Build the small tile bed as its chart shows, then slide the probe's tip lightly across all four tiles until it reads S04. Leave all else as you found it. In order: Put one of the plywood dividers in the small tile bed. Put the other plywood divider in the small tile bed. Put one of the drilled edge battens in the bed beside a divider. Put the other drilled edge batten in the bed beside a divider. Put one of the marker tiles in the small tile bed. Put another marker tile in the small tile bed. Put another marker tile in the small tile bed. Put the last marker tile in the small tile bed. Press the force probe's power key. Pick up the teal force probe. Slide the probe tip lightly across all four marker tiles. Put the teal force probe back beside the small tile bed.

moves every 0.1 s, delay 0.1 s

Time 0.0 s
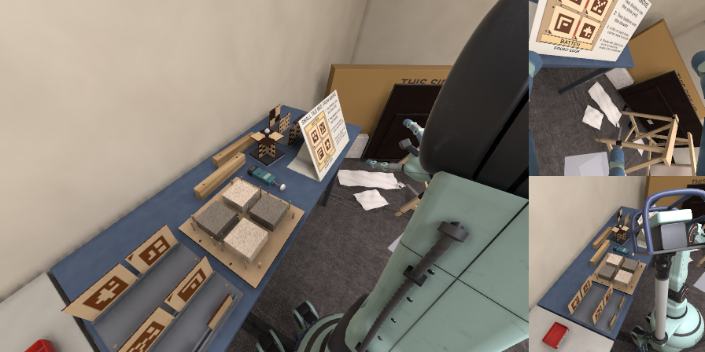C544 R597585363498537593590461518142t500418647i571541647m429541647e538509271 E466544

hold
E510504
E535513
E563524
E581531
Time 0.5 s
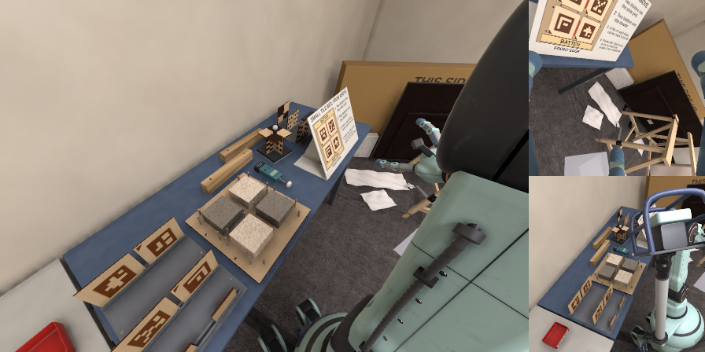C545 R607585356505537593592461511142t500418647i571541647m429541647e541508268 E470546

E577530
E552520
hold
hold
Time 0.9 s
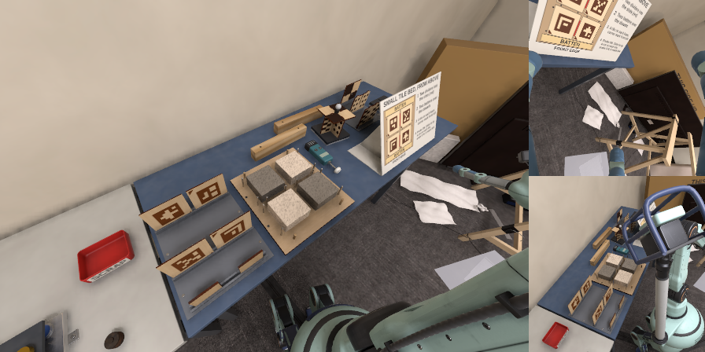C552 R639582321531537588591461484142t500418647i571541647m429541647e551506257 E487552

hold
hold
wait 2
R496503509498499499500t500505500i495497500m505497500
R491507518495498498500t500512500i490494500m510494500
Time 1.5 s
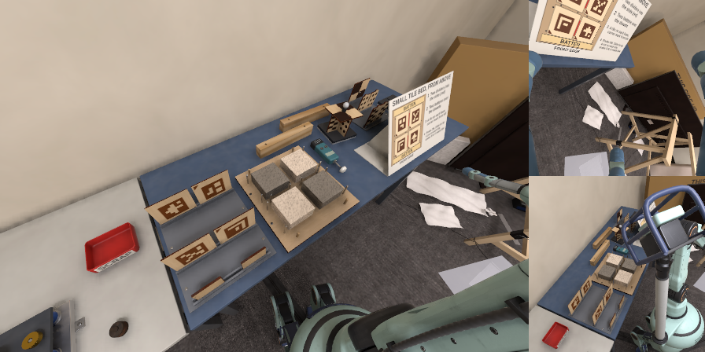C552 R641582318533537587590461482142t500418647i571541647m429541647e551506256 E488553

R484514523491496496500i490494500m510494500
R479520525488493495500t500509499i491495499m509495499
R476524523486492494500t500506500i491495500m509495500
R475525521485491494500t500506500i490495500m510495500
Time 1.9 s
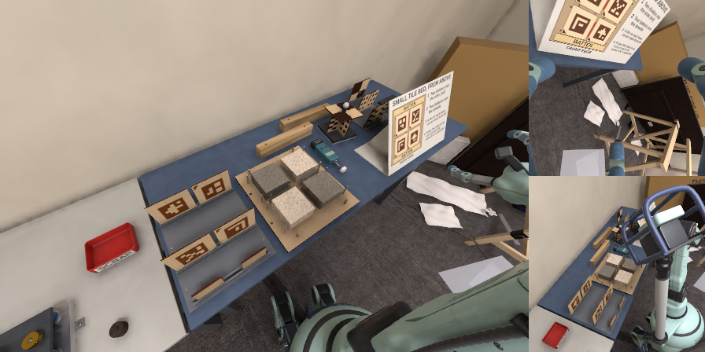C552 R634588327530546584589455493122t500431647i559534647m441534647e550506255 E488553

R474524518485490494500t500506500i490494500m510494500
R473523516485490495500t500507500i490494500m510494500
R472522514485489495500t500507500i490494500m510494500
R472520512485489495500t500508500i490494500m510494500
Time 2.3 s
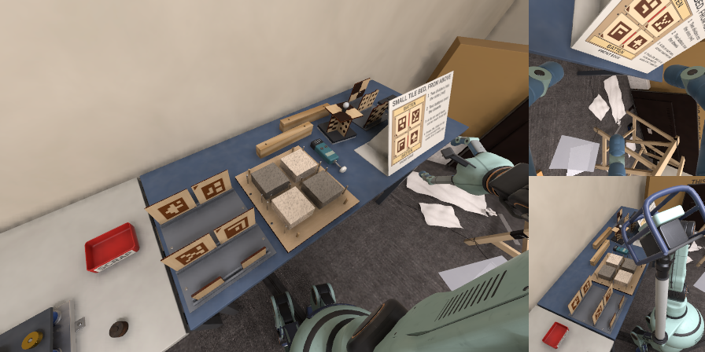C552 R623599335524561576584448516098t500438647i548528647m452528647e549506255 E488553

R470519511486488495500t500508500i490494500m510494500
R467517509486488495500t500509500i490494500m510494500
R465515507486487496500t500509500i489494500m511494500
R464513506486487496500t500511500i489494500m511494500
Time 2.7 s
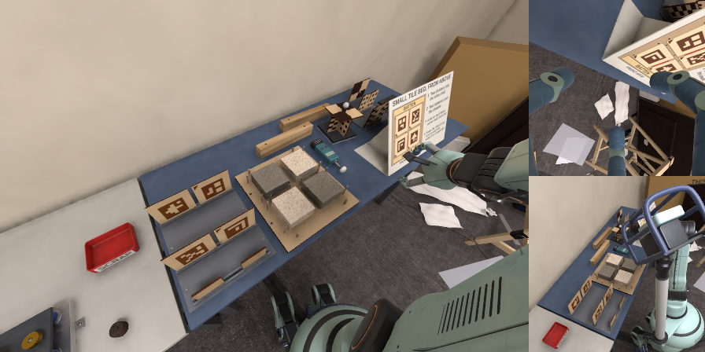C552 R609608339517574565574447541074t500448647i536521647m464521647e548506254 E488553

R463511504487487497500t500512500i489494500m511494500
R462509501487486497500t500512500i489494500m511494500
R460507499487486497500t500512500i495497500m505497500
R458505497488486497500t500512500i495497500m505497500
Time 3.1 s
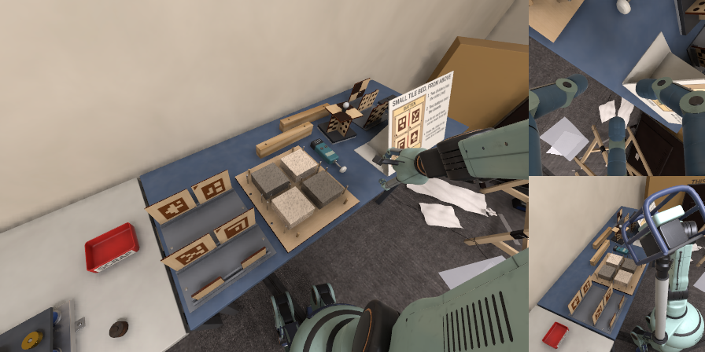C552 R593613340510585551561454565046t500462647i524514647m476514647e547506252 E488553

R458504495488485498500t500512500
R457503493488485498500t500507497i488493495m512493495
R455502492488485499500t500504500i499499500m501499500
R453501490488485500500t500502500
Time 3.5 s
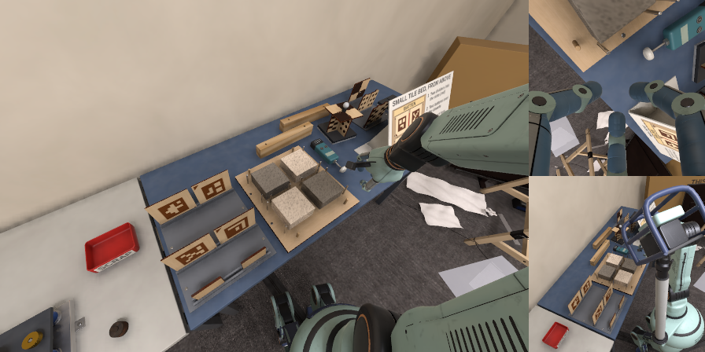C552 R575615338505593537542464583027t500476646i518510646m482510646e547505249 E488553

R453500488489484500500i505503502m495503502
R453500485489483500500
R452499482490483501500
R451499481490484503500
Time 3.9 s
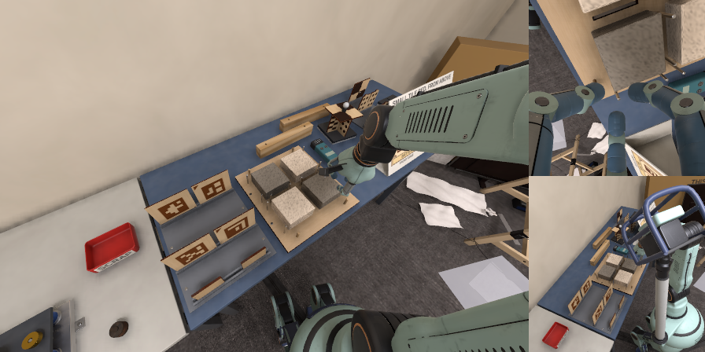C552 R555615332500598522521478595027t500478646i519511647m481511647e549505247 E488553

R450499478490483503500
R450500476491483504500
R451500473492483505500
R452500471493483505500
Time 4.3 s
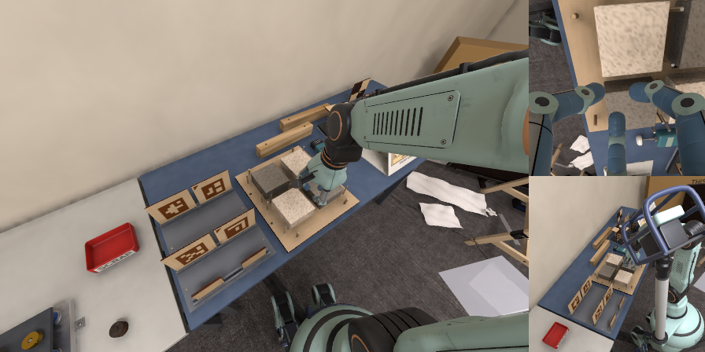C552 R534615323495599509497491600028t500478646i519511647m481511647e551505246 E488553

R454500470494483505500
R454501469494483506500
R455502467494483507500
R456502466495484507500
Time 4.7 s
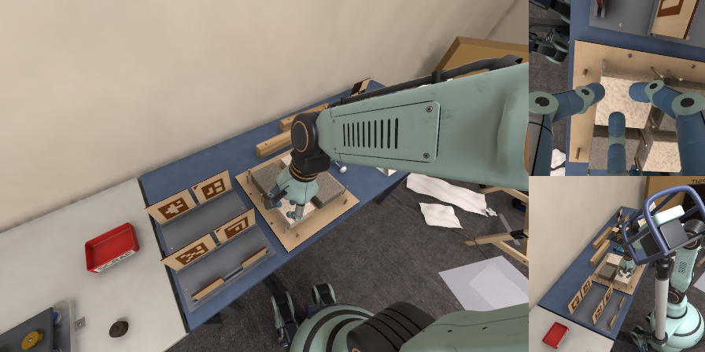C552 R514615310488599498473499596028t500478646i519511647m481511647e554505246 E488553

R458502467496485507500
R461501469496486507500
R470501475497489506500
R480501483498492505500
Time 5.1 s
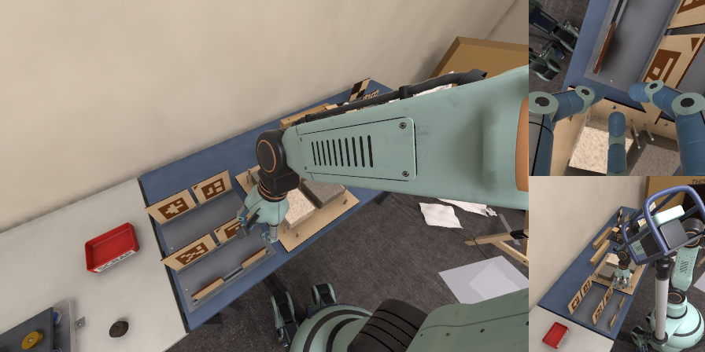C552 R496615296482598489452501588028t500478646i519511647m481511647e555505248 E488553

R489501491
R496500497
R500500499499500501500
hold
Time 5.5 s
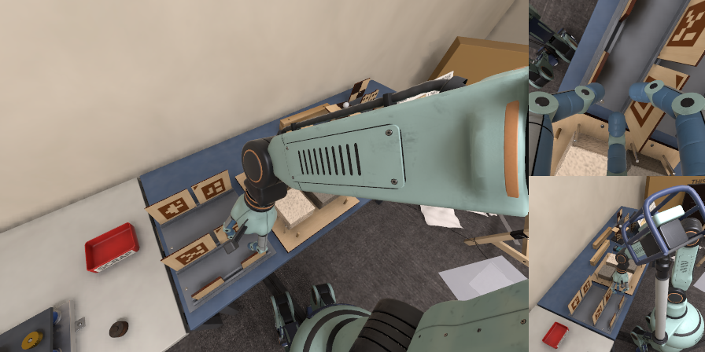C552 R490616291479597487446500584028t500478646i519511647m481511647e555505249 E488553

R500500500
R500501500
R502508499
R504517497500499500500
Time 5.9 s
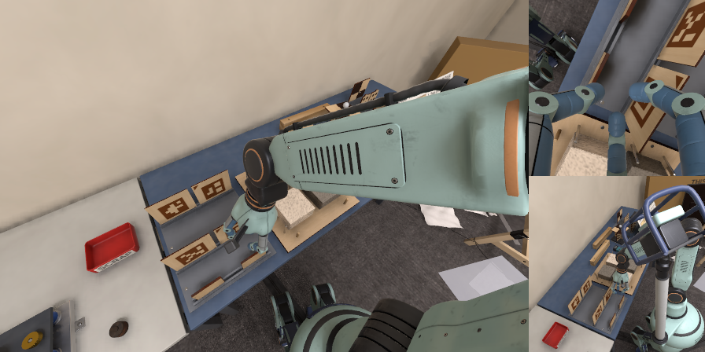C552 R490616291478597486446500584028t500478646i519511647m481511647e555505249 E488553

R505525495
R506529495
R506530496500499501500
R505529496
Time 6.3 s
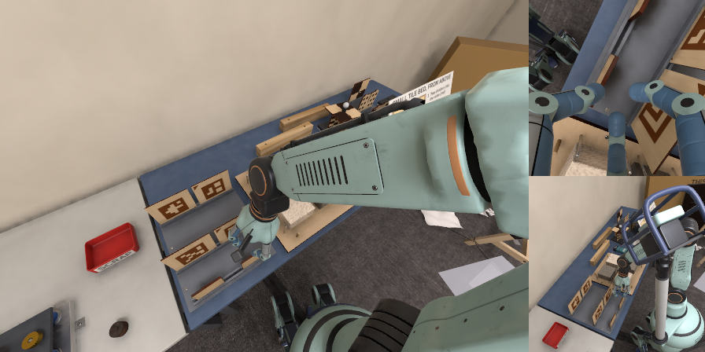C552 R492626289478597486445500583028t500478646i519511647m481511647e551506253 E488553

R503525497
R501520499
R500516500
R500513501
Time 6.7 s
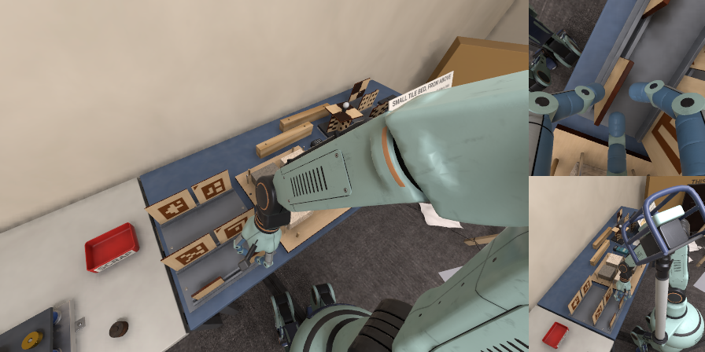C552 R494636288478596485444500583028t500478646i519511647m481511647e546507260 E488553

R500507500
R500502500
hold
hold
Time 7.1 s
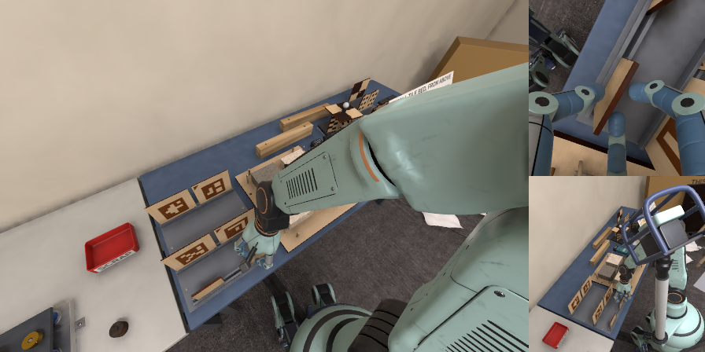C552 R494640288478596485444500583028t500478646i519511647m481511647e543508262 E488553

Rt500504501i495497500m505497500
hold
Rt500505500i495497500m505497500
Rt500506500i495497500m505497500
Rt500506500i495497500m505497500
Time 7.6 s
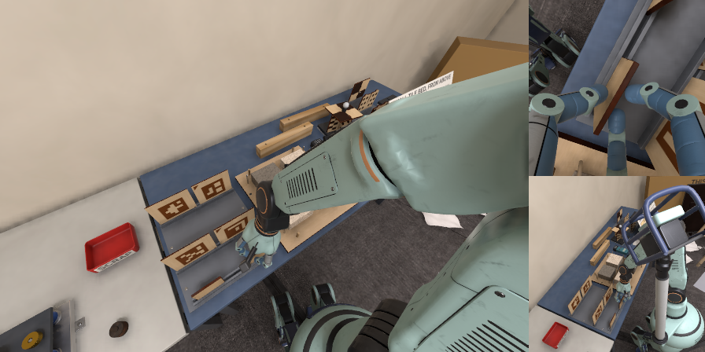C552 R494640288478596485444500583019t500482647i515509647m485509647e543508262 E488553

Rt500505500i495497500m505497500
Rt500506499i495497499m505497499
Rt500501499i494496499m501499499
hold
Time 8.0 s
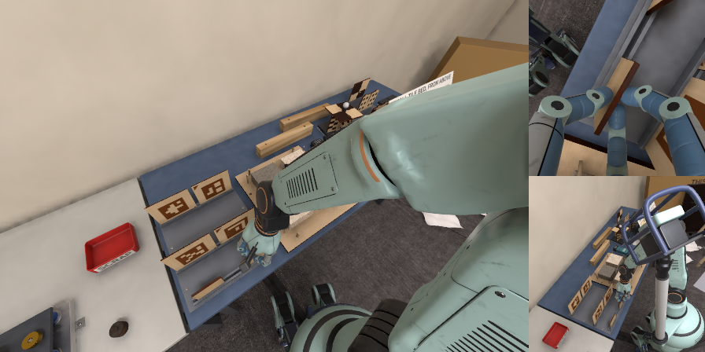C552 R494640288478596485444500583008t500487647i510507647m490506647e543508262 E488553

Ri495496499
Rt500506498i496497497m505497498
Rt500512495i491494493m511493494
Rt500516492i487490489m516490490
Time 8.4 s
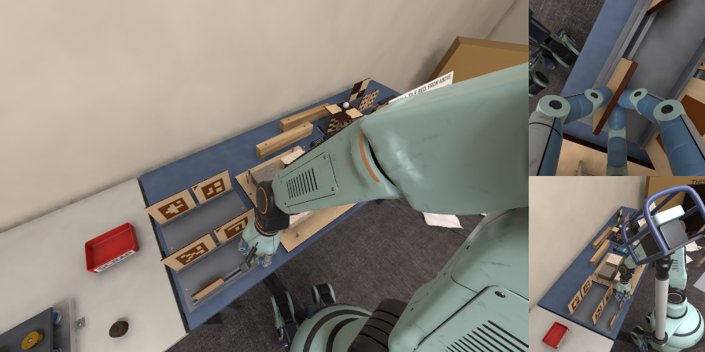C552 R494640288478596485444500583006t500486647i506505647m491506646e543508262 E488553

Rt500515492i486489489
R500496500i487489490
R500489500t500514493
R500484500
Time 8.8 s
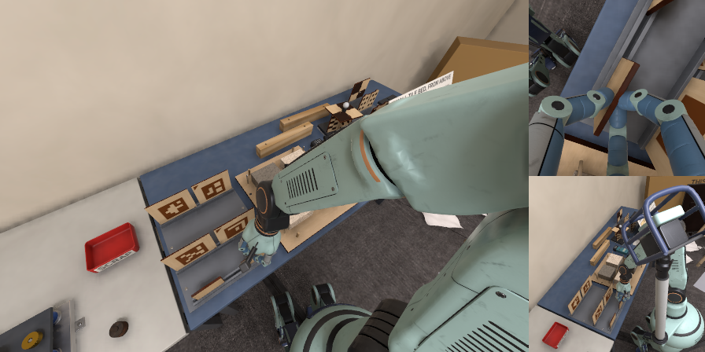C552 R494639288478596485444500583002t500488647i505505646m494505645e544508262 E488553

R500483500
R500487500
R500493500
hold
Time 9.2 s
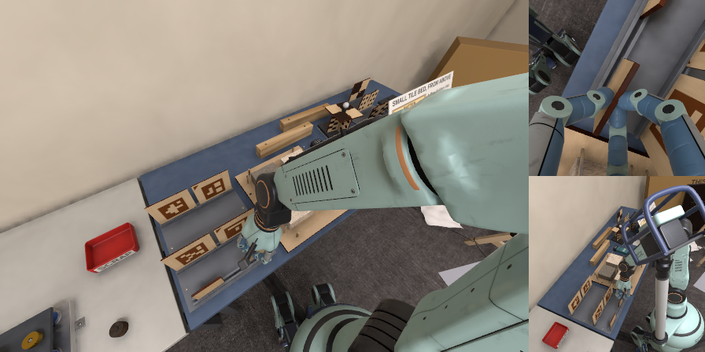C552 R494633288478596486444499583002t500488647i505505646m494505645e548506257 E488553

hold
hold
R500491503
R500479507500501499500
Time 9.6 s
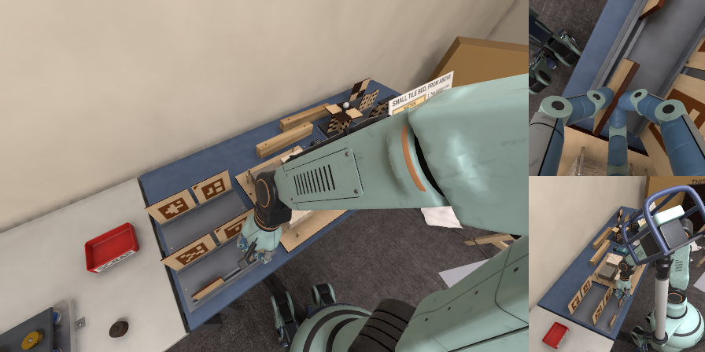C552 R494632288478596485444500583002t500488647i505505646m494505645e548506256 E488553

R500466514502505499500
R500458519504508498500
R502458524505512498500
R503462527507515497500
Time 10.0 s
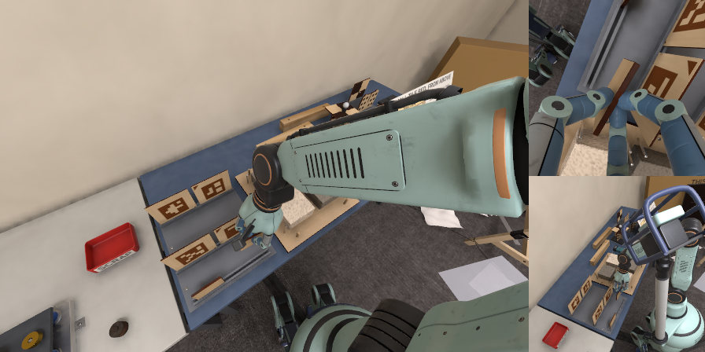C552 R494617295479597491452497587002t500488647i505505646m494505645e554505249 E488553

R504469528507517498500
R504474527507518499500
R505479527507518499500
R506483528507518500500
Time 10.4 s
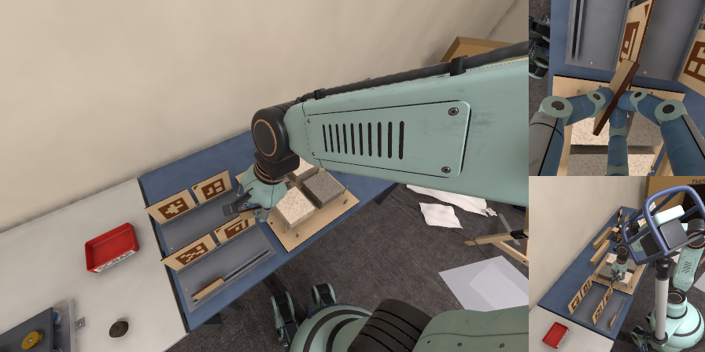C552 R496604308481598507475489596002t500488647i505505646m494505645e558505244 E488553

R508487528506518501500
R509490529505519502500
R510493529504519502500
R511495530503519503500
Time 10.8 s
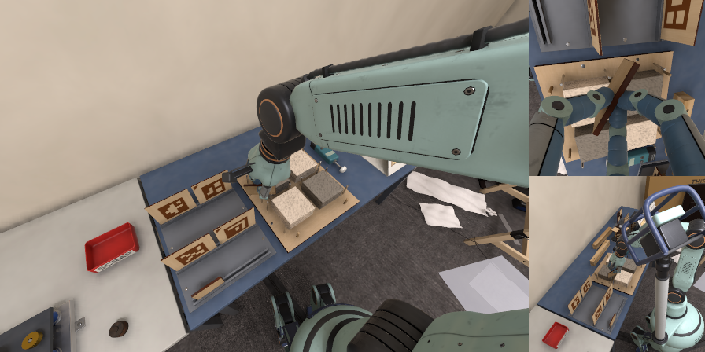C552 R499599320483597519503481598002t500488647i505505646m494505645e558505243 E488553

R512498531502519503500
R513500531501519504500
R514502532500518504500
R515504532499518504500
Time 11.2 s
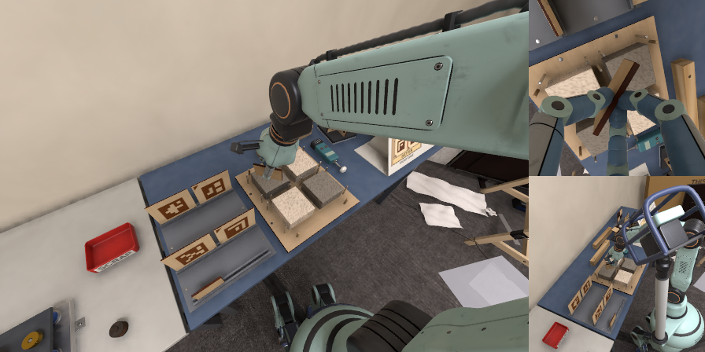C552 R504598334484595525531481593002t500488647i505505646m494505645e554505246 E488553

R515505532497518505500
R515506533496518505500
R516508533496518505500
R516509532496518505500
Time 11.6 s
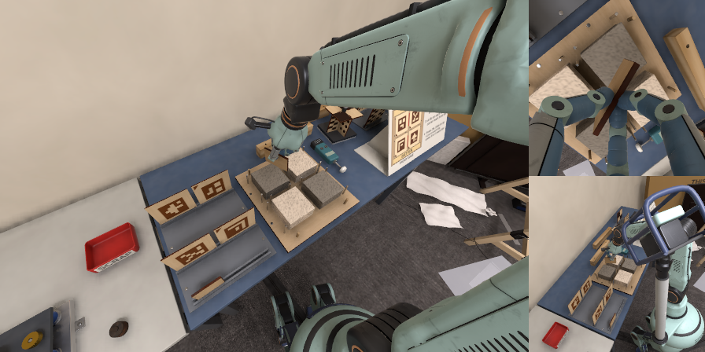C552 R511600348484596524556489582002t500488647i505505646m494505645e549506256 E488553

R516512532495517505500i486490490m514491491
R515516531494517505500
R514524528494515505500
R512532524495512504500
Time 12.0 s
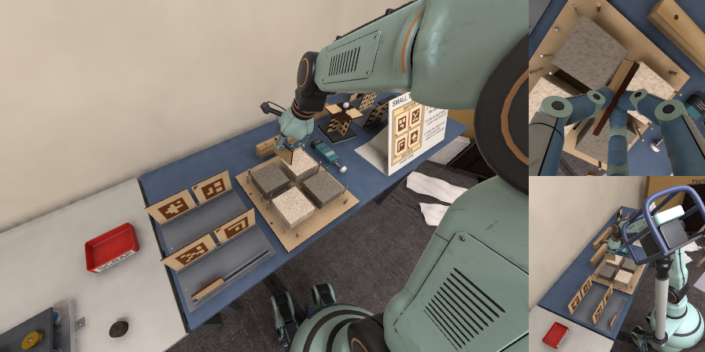C552 R517606361482596520576500565002t500488647i505505646m494505645e546510269 E488553

R508539516497508502500
R504542509499505501500
R501541503
R500537500
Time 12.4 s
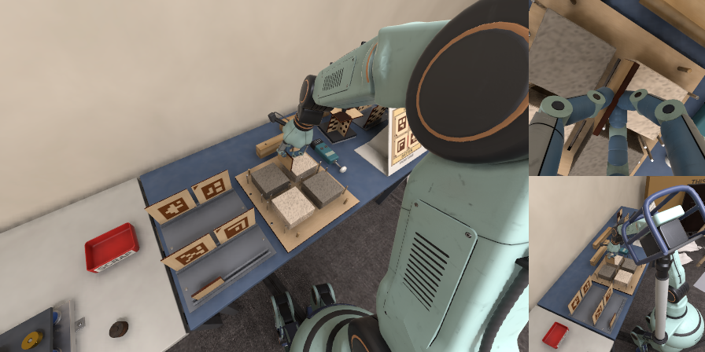C552 R520624367481597517583506556002t500488647i505505646m494505645e545516282 E488553

R500530499
R500523499
R500513500
hold
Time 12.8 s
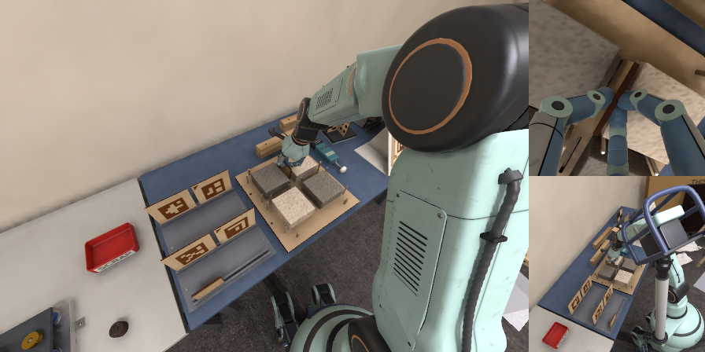C552 R520636367481597518582506556002t500488647i505505646m494505645e544519289 E488553

hold
hold
R501501498500500499500
R502503497
R502504498
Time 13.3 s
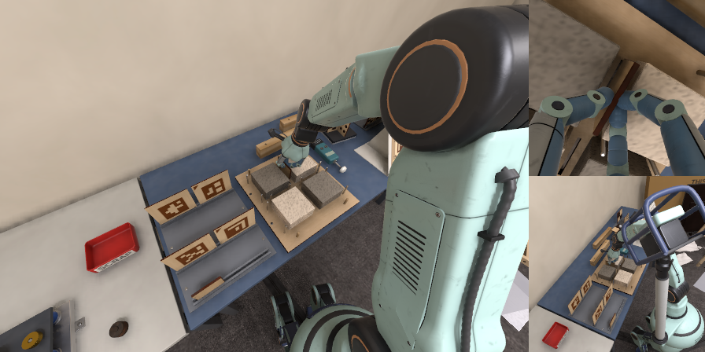C552 R521636367482597518582505556002t500488647i505505646m494505645e543520289 E488553

R501504499
R500504499
R499504500
R500504500
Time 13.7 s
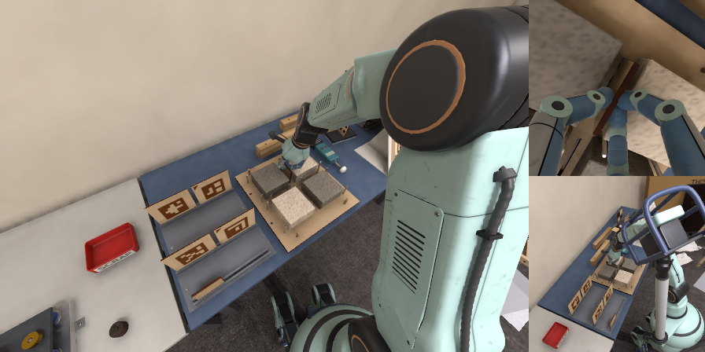C552 R521638366482597518583505556002t500488647i505505646m494505645e543520290 E488553

R500504500
R500504500m513491491
R500504500
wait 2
R500499500
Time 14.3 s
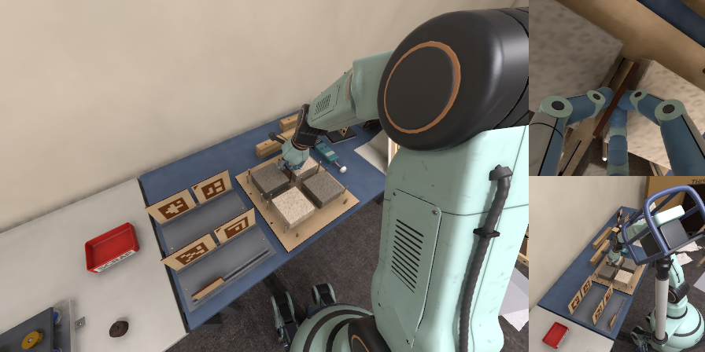C552 R521639366482597518583505556001t500488647i505505646m494505645e543520290 E488553

R500495500
R500491501
R500490500
R500496500
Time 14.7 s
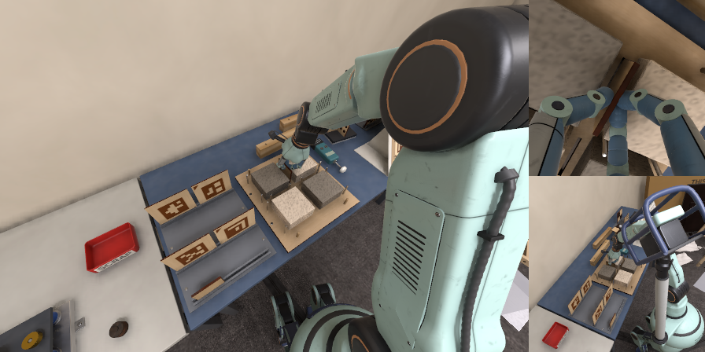C552 R521636366482597518582505556002t500488647i505505646m494505645e543520289 E488553

R500502500
R500503500
hold
hold
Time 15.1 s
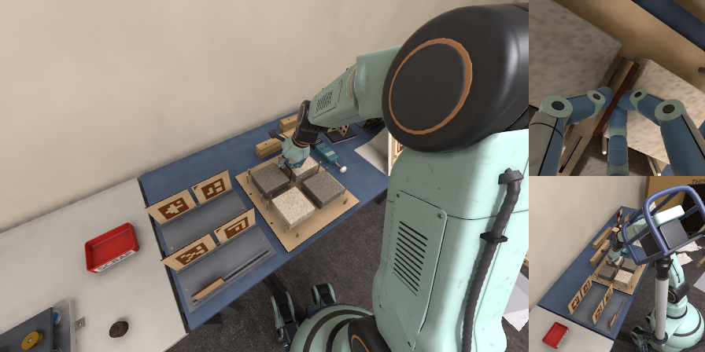C552 R521636366482597518583505556002t500488647i505505646m494505645e543519289 E488553

R500502500499500500500
R499504500
R499504500
R500503499
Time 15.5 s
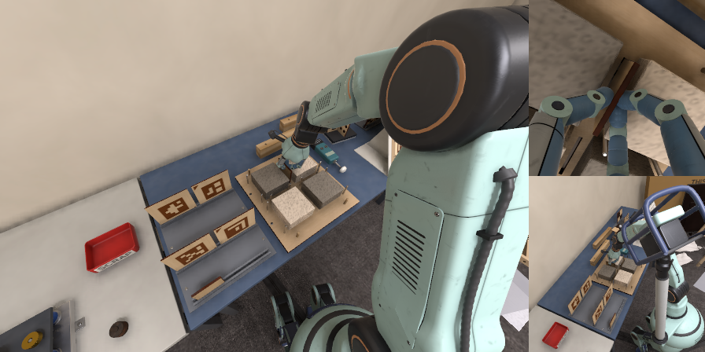C552 R521637366482597517583505556002t500488647i505505646m494505645e543520290 E488553

R500503499
R500504500
R500504501
R500504500
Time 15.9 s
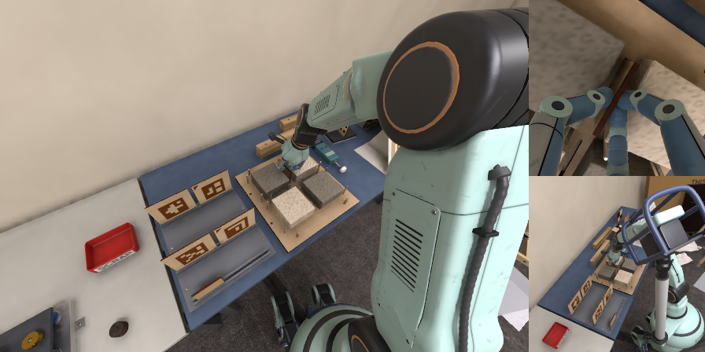C552 R521639366482597517583505556002t500488647i505505646m494505645e543520290 E488553

hold
R500501500
hold
hold
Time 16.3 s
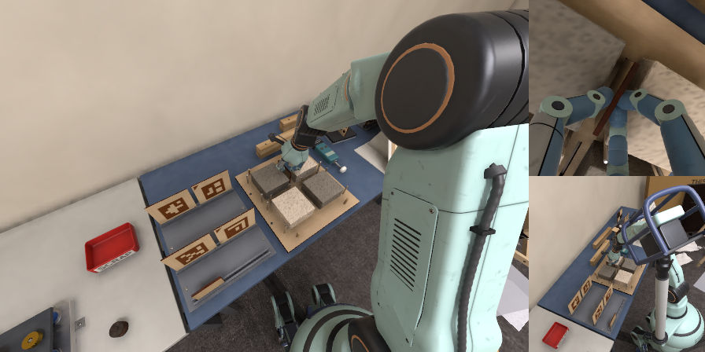C552 R521640366482597517583505556002t500488647i505505646m494505645e543521291 E488553

Rt500511495i489493493m510493494
Rt500504498i496497498m503498498
Rt500499500i501500500m499500500
Rt500497500i503501500m497501500
Rt500496500i504502500m497502500
hold
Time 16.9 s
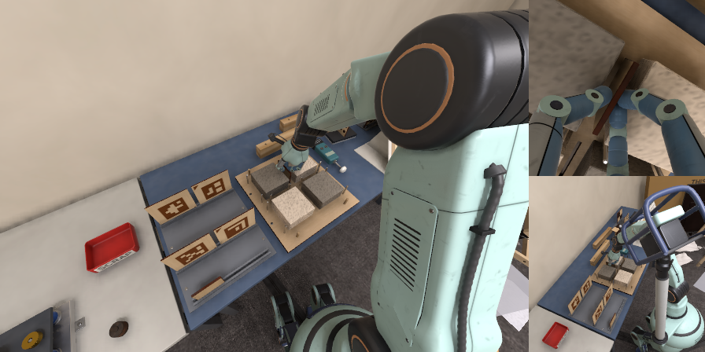C552 R521640366482597517583505556006t500486647i507506646m492506646e543521291 E488553

Ri502501500m498501500
Rt500501499i503501500m497501500
Ri503501500
R501496500i503501500m497501501
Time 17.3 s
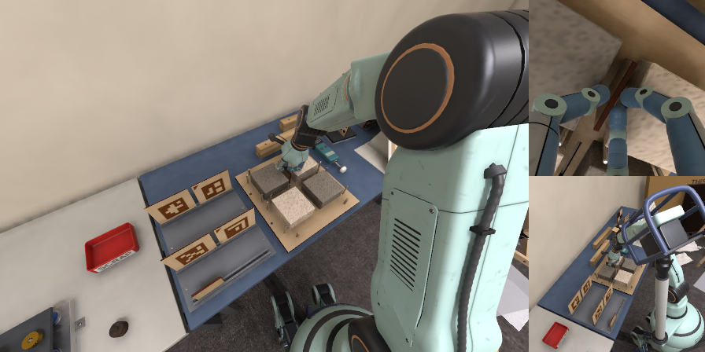C552 R521640366482597517583505556011t500484647i510507646m490507645e543521291 E488553

R501491500m497501501
R501485500m498500501
R500481500
R500481500
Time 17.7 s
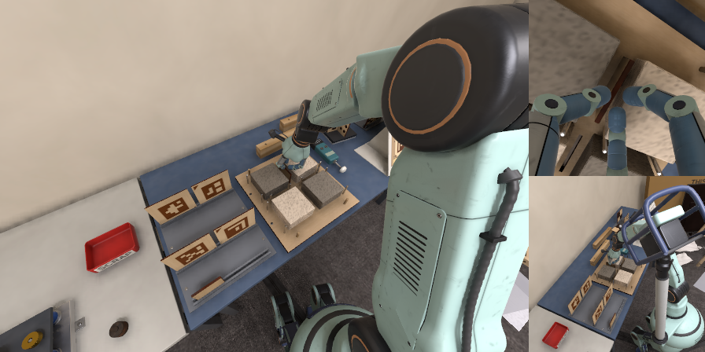C552 R521635366482597517582505556014t500485646i513508646m487508646e544519289 E488553

R500485500
R500492500
hold
hold
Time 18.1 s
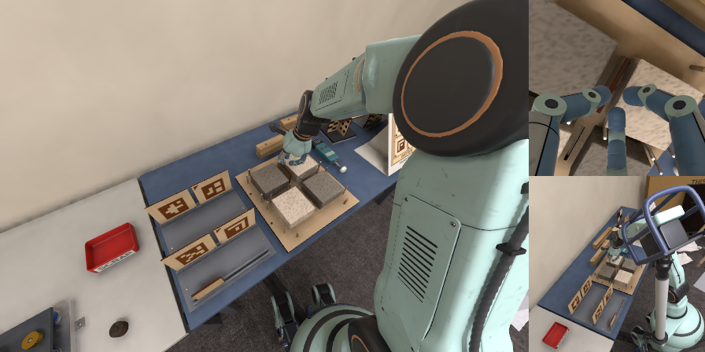C552 R521630366482597517583505556015t500485646i513508646m487508646e544517286 E488553

hold
B500498501
B500494504
B500490507
B499486510
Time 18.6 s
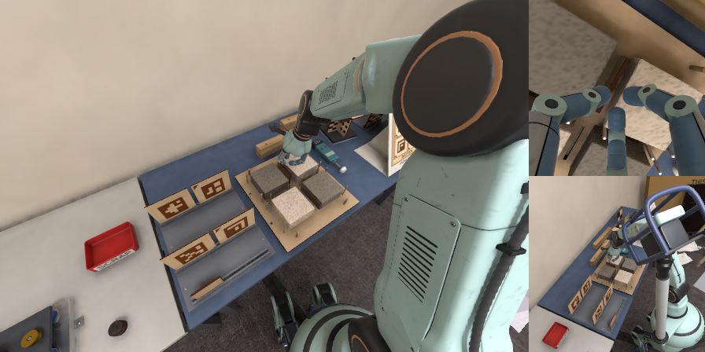C552 R521630366482597517583505556015t500485646i513508646m487508646e544517286 E488553

B499483512
B499479514
B499476517
B499473519
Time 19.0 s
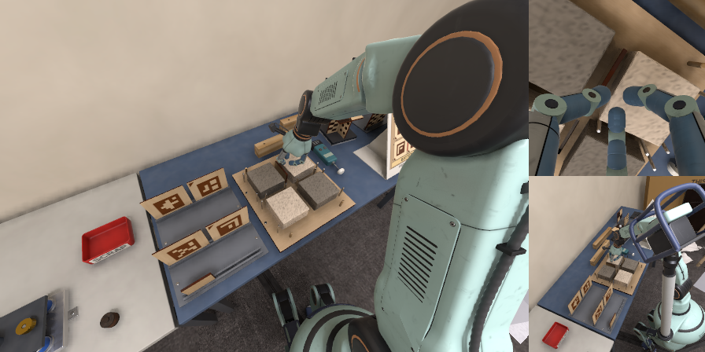C552 R521630366482597517583505556015t500485646i513508646m487508646e543517286 E488553

B499470521
B499468522
B499465524
B499464525
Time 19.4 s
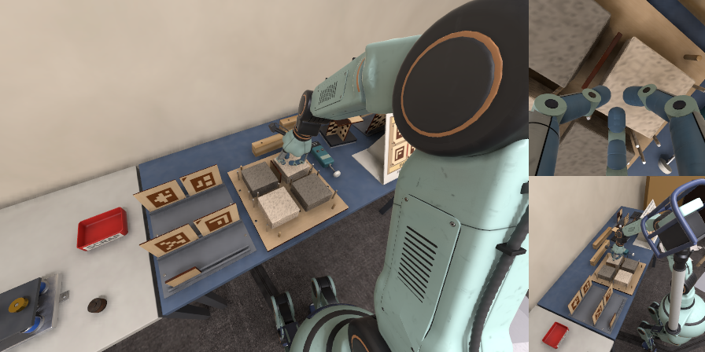C552 R521630366482597517583505556015t500485646i513508646m487508646e543517286 E488553

B499462526
B499462526
B500462527
B500462527
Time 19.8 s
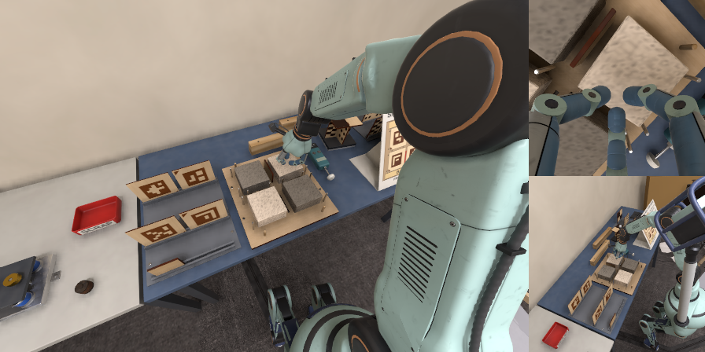C552 R521630366482597517583505556015t500485646i513508646m487508646e542518286 E488553

B499462527
B499463526
B499464525
B499466524
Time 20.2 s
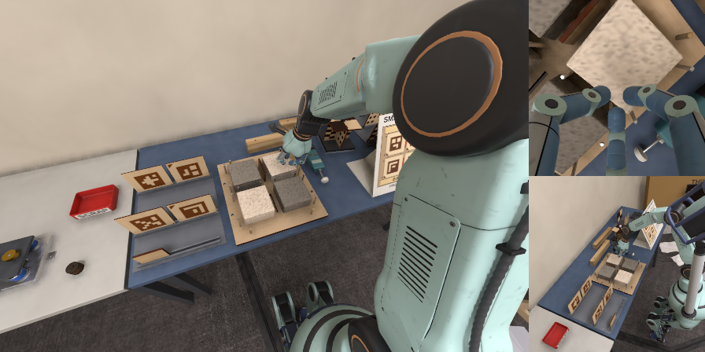C552 R521630366482597517583505556015t500485646i513508646m487508646e542518286 E488553

B499468522
B499470520
B499473519
B499476517
